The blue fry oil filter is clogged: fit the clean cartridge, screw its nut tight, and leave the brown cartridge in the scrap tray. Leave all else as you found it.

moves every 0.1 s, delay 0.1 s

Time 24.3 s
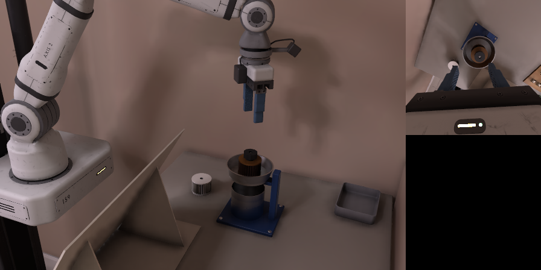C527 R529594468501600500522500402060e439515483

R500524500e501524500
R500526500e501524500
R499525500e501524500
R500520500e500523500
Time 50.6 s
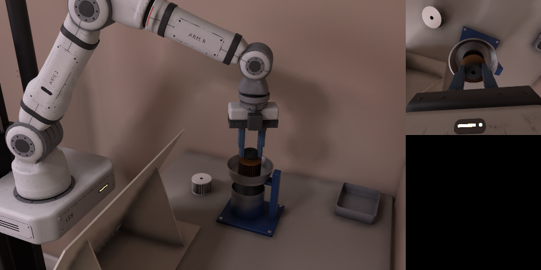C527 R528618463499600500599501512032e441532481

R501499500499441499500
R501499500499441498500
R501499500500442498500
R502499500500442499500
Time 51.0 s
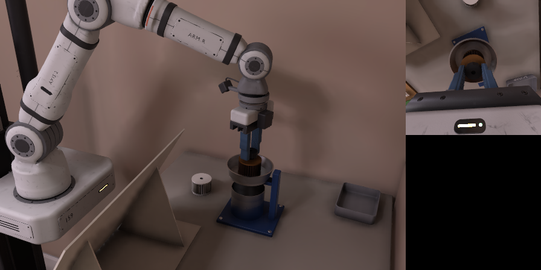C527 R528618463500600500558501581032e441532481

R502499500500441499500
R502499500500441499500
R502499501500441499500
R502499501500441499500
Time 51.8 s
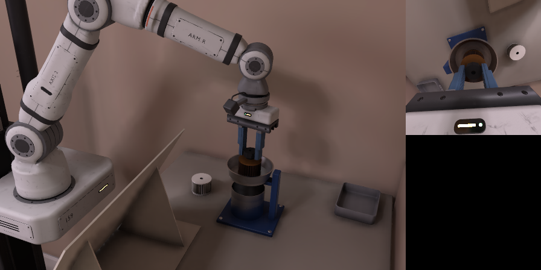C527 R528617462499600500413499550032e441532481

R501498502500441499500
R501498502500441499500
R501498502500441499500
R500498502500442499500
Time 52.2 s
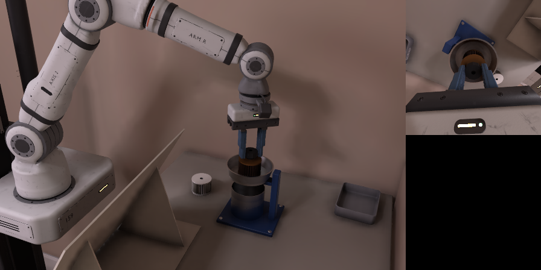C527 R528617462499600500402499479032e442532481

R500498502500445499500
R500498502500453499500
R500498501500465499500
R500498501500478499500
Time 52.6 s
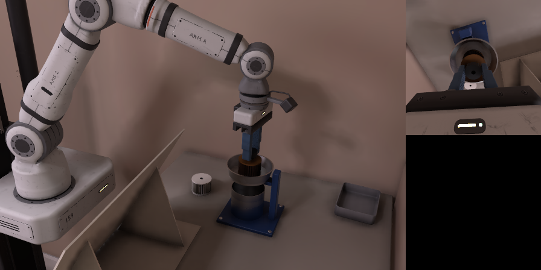C527 R529617463499600500449499414032e442532481

hold
hold
hold
R500498501500500499510
hold
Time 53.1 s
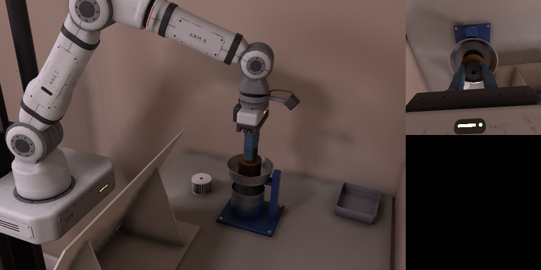C527 R529617463499600500461499408032e442532481

hold
hold
R499501500501505500500
R499502500501514500500
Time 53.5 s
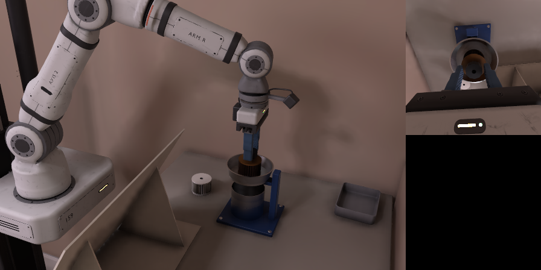C527 R529617463500600500461500408042e441532481

R500502500500528500500
R500501500500541500500
R500500500500551500500
R500499500501556500500
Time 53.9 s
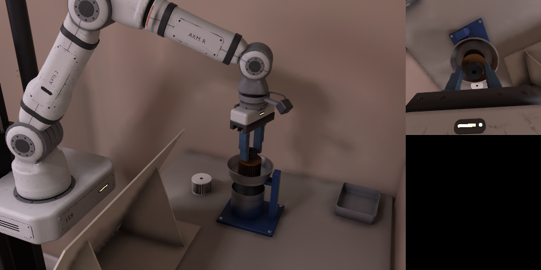C527 R529618463500600500425500434042e441532481

R500500500501557500500
R500500500501558500500
R500500500501558501500
R500499500501558501500
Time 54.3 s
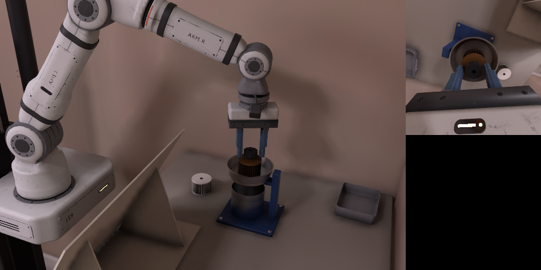C527 R529618463500600500400500500042e441532481

R500500500500558501500
R500500500500558500500
R500500500500558500500
R500499500501558500500
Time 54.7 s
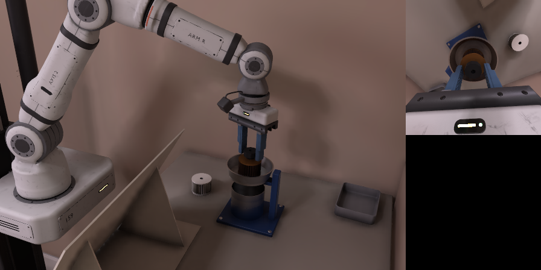C527 R529618463500600500440500580042e441532481

R500499500501556500500
R499500500501554500500
R499500500500547500500
R500500500500535500500
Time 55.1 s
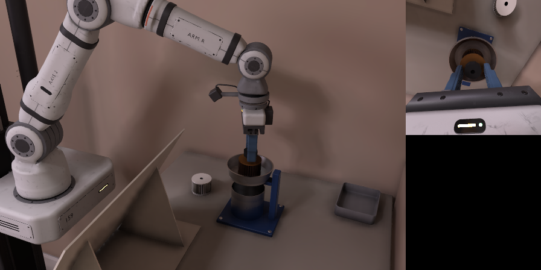C527 R529618463501600500515500599042e441532481

R500500500500521500460
R500500500501509500460
R500500500500502500460
R500500500500500500461
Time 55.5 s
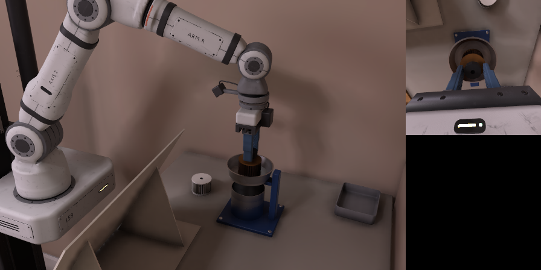C527 R529617463501600500540500592034e441532481

hold
hold
R500500501500494500500
R500499501500485500500
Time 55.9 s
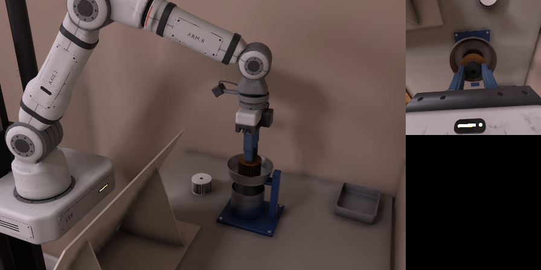C527 R529617463501600500539500592032e441532481

R500499501500472500500
R500499501500459500500
R500499501499448500500
R500499501499443500500
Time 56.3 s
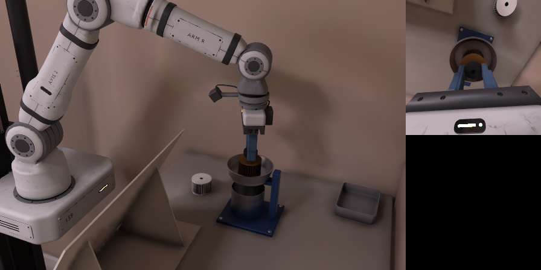C527 R529617463500600500496500600032e441532481

R500499501499442500500
R500499500499442499500
R500499500499441499500
R500498500498441499500
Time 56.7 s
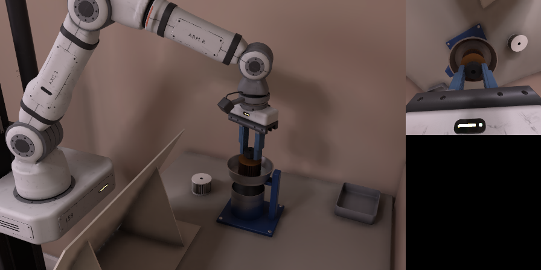C527 R529617463500600501431499573032e441532481

R500498500498442499500
R500498500499442498500
R501498500499442498500
R501498500499442498500
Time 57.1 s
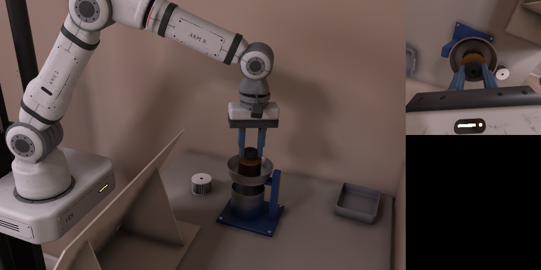C527 R528617463499600501401499488032e442532481

R501498500500443498500
R500498500500445499500
R501499500500454500500
R500500500499466500500
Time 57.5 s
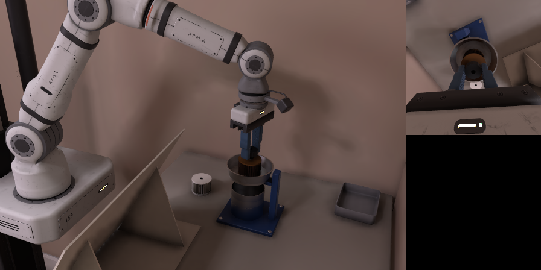C527 R528617463499600500439500421032e441532481

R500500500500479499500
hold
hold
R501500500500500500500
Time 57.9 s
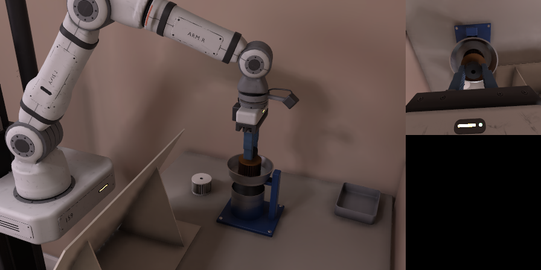C527 R528617463500600500461500408032e441532481

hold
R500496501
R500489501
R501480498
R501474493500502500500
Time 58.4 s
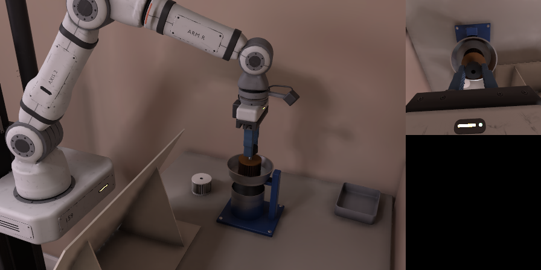C527 R528615463500600500461500408032e441532481

R501481480500504500500
R501498464500507500500
R502515452500509500500
R503523449500509500500
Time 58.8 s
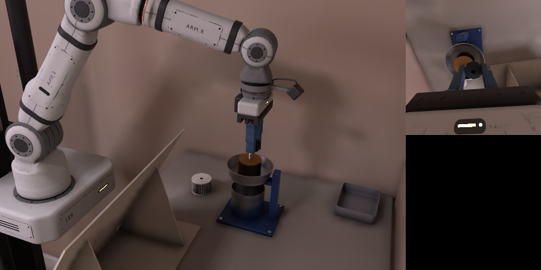C527 R529609452500600500455500411032e440532478

R502526452500509500500
R502529455499508500500
R502535459499507500500
R502541465499506500500
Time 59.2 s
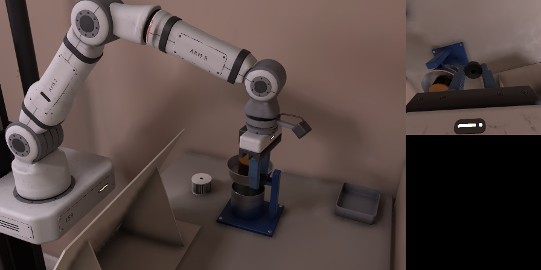C527 R530621433500600500444500417032e446537469

R501545472500505500500
R501549479500503500500
R501551486500502500500
R500551493
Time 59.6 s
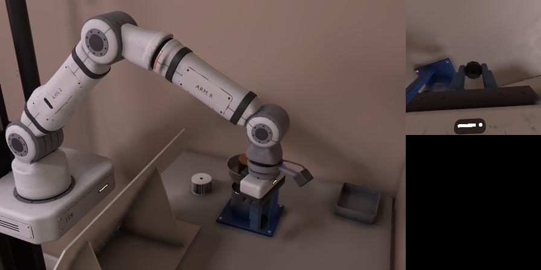C527 R530637423499600501440500420032e452545461

R500544498
R500534500
R500523500
R500516500
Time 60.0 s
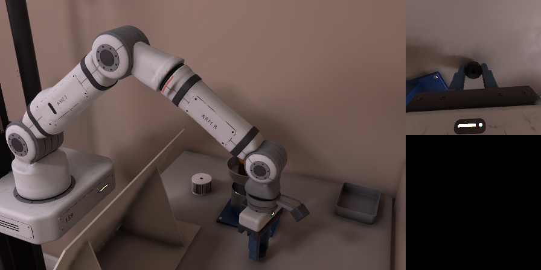C527 R530657421499600501439500421032e458552458

R499509500
R499504500
hold
hold
R500502500500501500514
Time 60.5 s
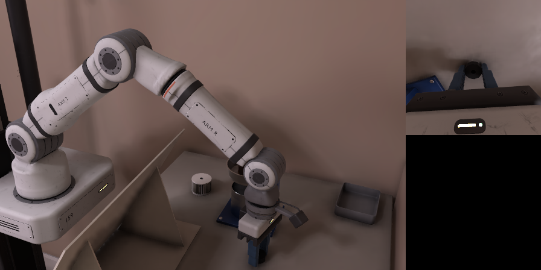C527 R530660421500600500439500421032e459554457

hold
R500502500500500500500
hold
hold
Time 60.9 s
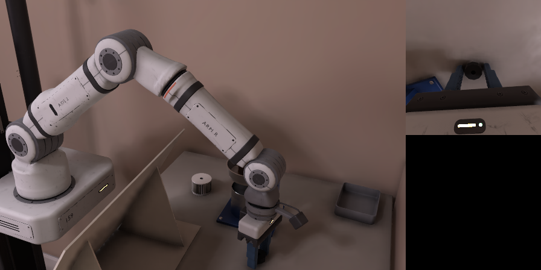C527 R530661421500600500439500421046e459554457

hold
R500494500
R499486500
R499473501
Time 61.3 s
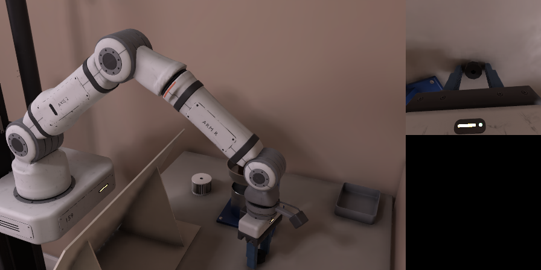C527 R530659421500600500439500421046e459554457

R499460501
R500451504499499499500
R500447509498498497500
R500448516496497495523
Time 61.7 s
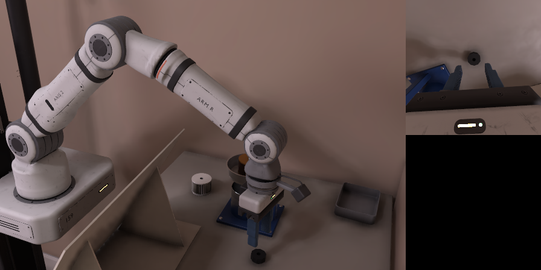C527 R530645421500600500439500421046e454547460

R500452523494496492500
R500456530493494490500
R499461536492492487500
R500466541492491485500
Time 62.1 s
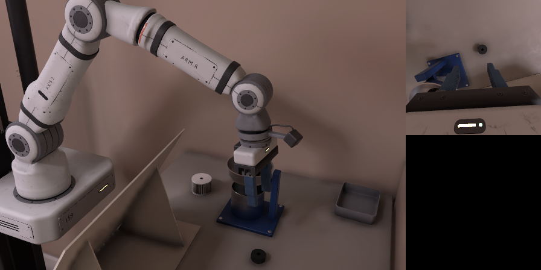C527 R530623432513599491445500416060e443535469

R500471545492490484500
R500474547492488483500
R500476549492487482500
R500488543494488484500
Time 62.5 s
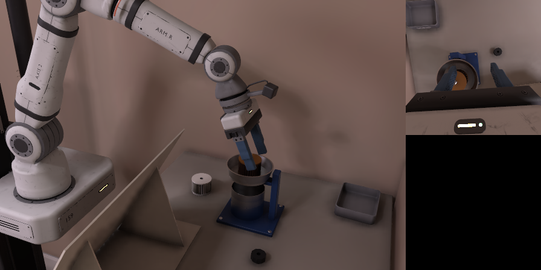C527 R531612451538591483459500409069e427525481

R500509531496490488500
R501526516498493494500
R501531507
R500527502500498499500
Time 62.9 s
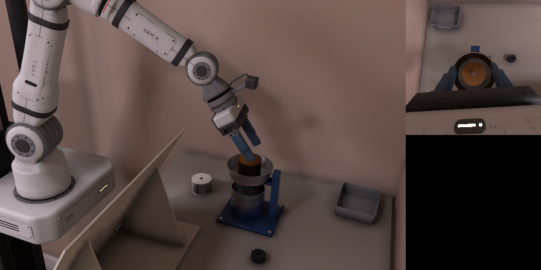C527 R531616462553583484471500404069e419522486

R500523500
R500516499
hold
R500501500
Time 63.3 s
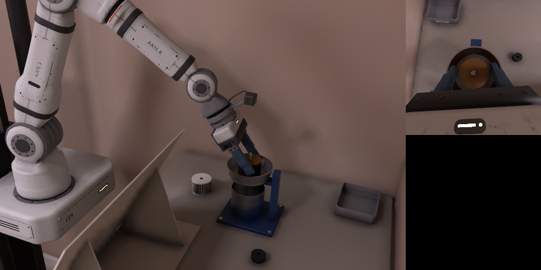C527 R531624462553583485472500404069e424523485

hold
hold
R500500500500500500482
hold
hold
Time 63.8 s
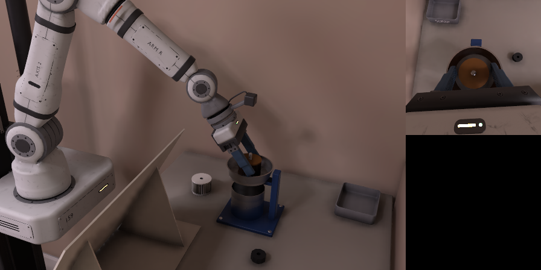C527 R531624462553583485472500404069e424523485

hold
hold
hold
R499495500500500500496
R499486500
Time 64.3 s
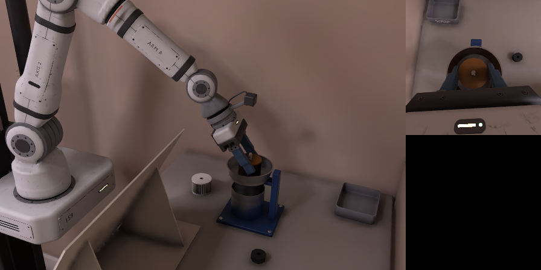C527 R531624462554583485472500404054e424523485

R500477500500501500500
R500470499
R500468500500502500500
R500466500500502500500
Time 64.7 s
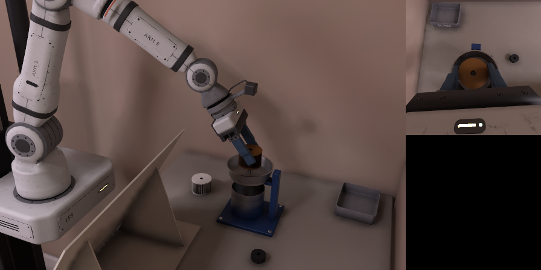C527 R531617462553583484471500404054e420522486

R507469501
R520472502
R533486504
R544505505500498500500
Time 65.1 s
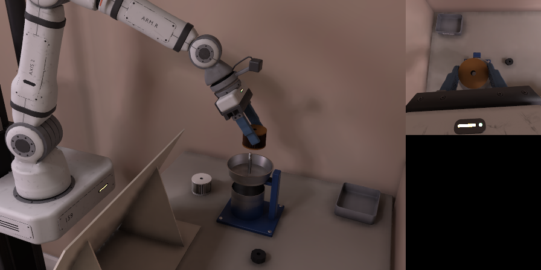C527 R533605462553583483469500405054e418521487

R549519506
R551523505500498499500
R550522506500498499500
R550522506500498499500
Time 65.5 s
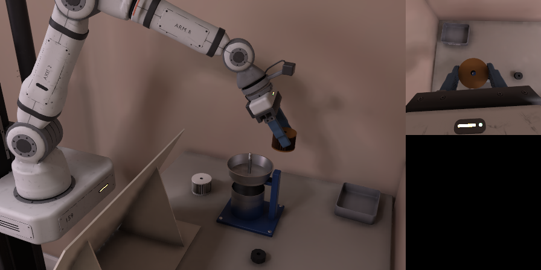C527 R553608464553584484471500404054e435528486

R550523506
R550523506500499499500
R550522506500499499500
R550522506
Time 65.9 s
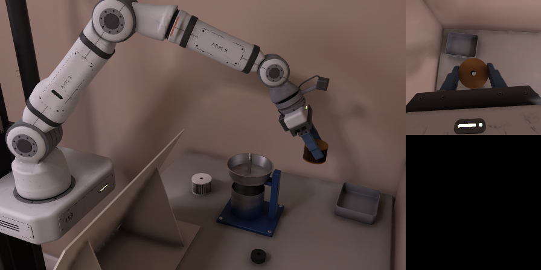C527 R572617466553583485473500404054e454541485

R549524506
R547527505
R540533504500499500500
R530539503
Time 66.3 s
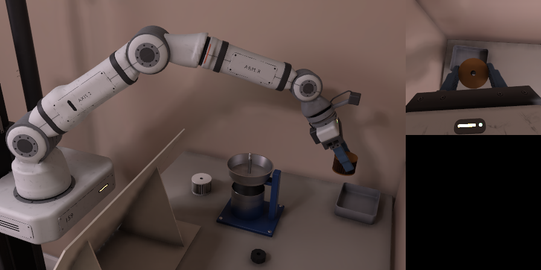C527 R594628468553583486474500403054e472561485

R519538502500499499500
R509529501
R503517500
R500507500
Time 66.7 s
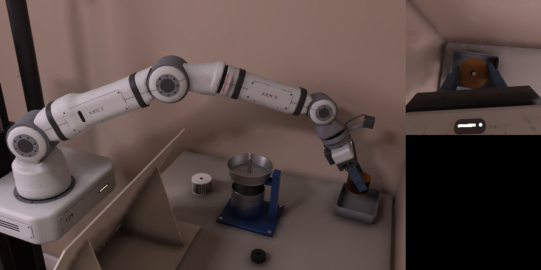C527 R603643469554583486475500403054e481576485

hold
hold
hold
hold
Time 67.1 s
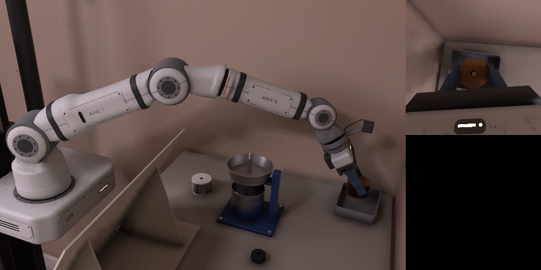C527 R604645469554583486475500403054e481577485

R500506500
R499513501500499500500
R499520501
R500521500
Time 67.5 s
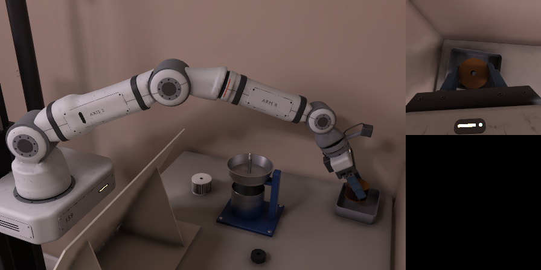C527 R603649469554583487476500403054e481578485

R500519500
R500514500
R499506500
R499502500500499500500
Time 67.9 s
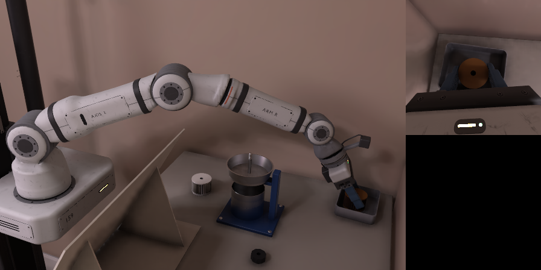C527 R603655469554583487476500403054e483580485

R500502500
hold
R500502500500500500510
hold
hold
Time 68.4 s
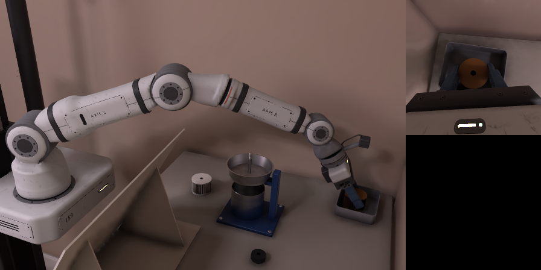C527 R603655469554583487477500403054e483580485

hold
R500497500
R500489500
R500479500500501500500
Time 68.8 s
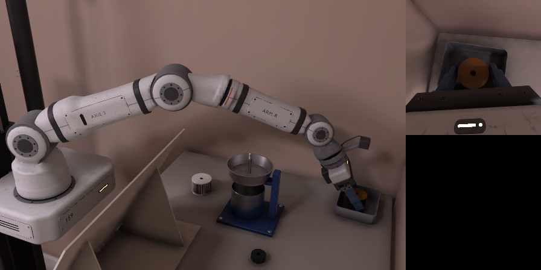C527 R603656469554583487477500403064e483581485

R497465501
R493455504500501500500
R482454510500500501500
R470460517500500502500
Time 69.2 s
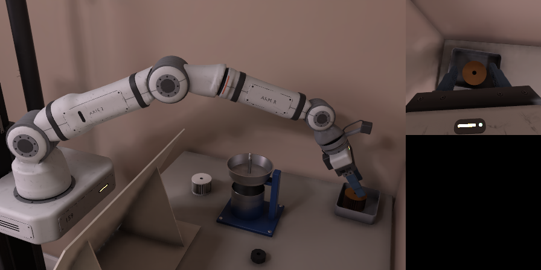C527 R602643470554583487476500403064e480574485

R461466522500499503500
R457471523501499503500
R455475522501499503500
R453477521501499504500
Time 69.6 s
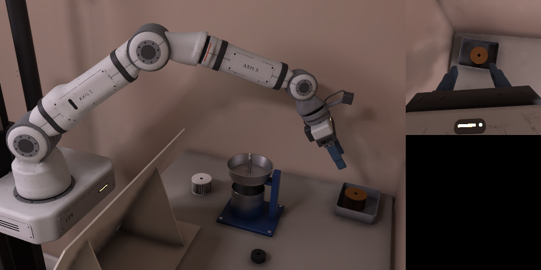C527 R588628478552585487477500403064e468555489

R451479520501499504500
R450481518501499504511
R448484517501500504500
R447486515501500504500
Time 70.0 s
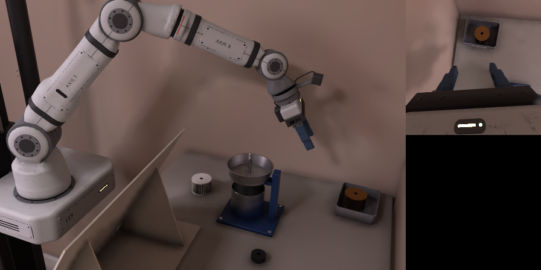C527 R569619487548587489478500402068e452539492

R446490512501500504500
R445493509501500504500
R444497506501501504500
R443501504501502504500
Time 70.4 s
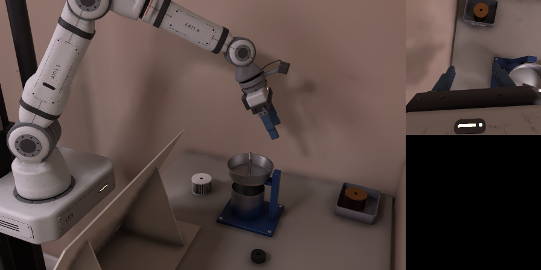C527 R546615492544589490478500402075e434527494

R444506501501502504500
R445510498501502504500
R446516495500502504500
R449522493500502504500
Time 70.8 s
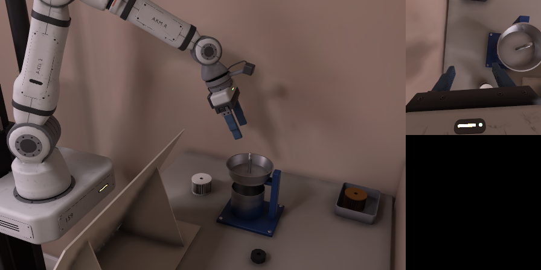C527 R523616493540591490475501403075e417521493

R457532494501502503500
R467541495501501503500
R478548497
R486548498500498501500
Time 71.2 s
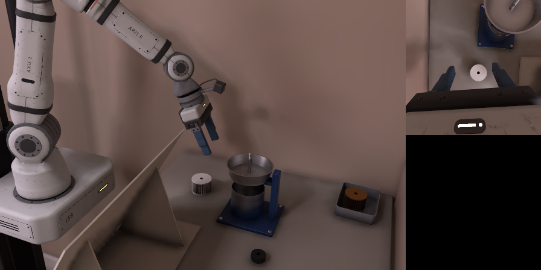C527 R505629491536593490473500404075e409519493

R493538499
R497526500500498501500
R499513501
hold
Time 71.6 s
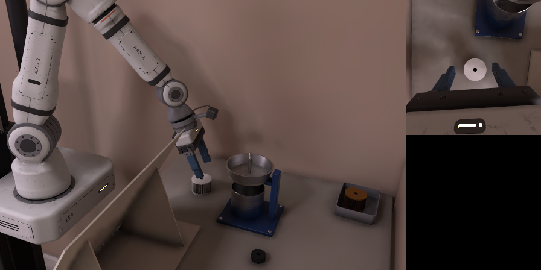C527 R501645491535593491476500403075e418521493

R500500500
hold
R501501500500500500492
R500505499
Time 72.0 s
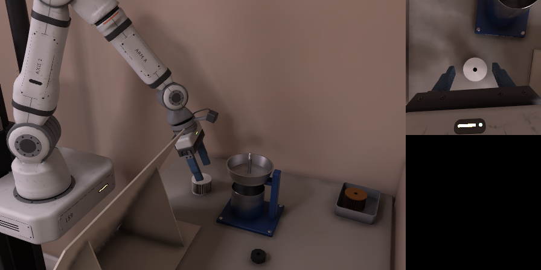C527 R501646491535593491476500403075e419521493

R500511499500499499500
R499518498
R500521499500498500500
R500519499
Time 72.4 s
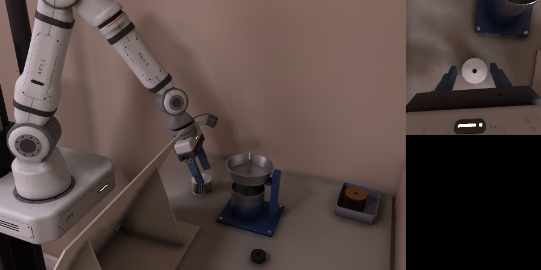C527 R501650490535593492477500403067e422523493

R500514500500499500500
R499507500
hold
hold
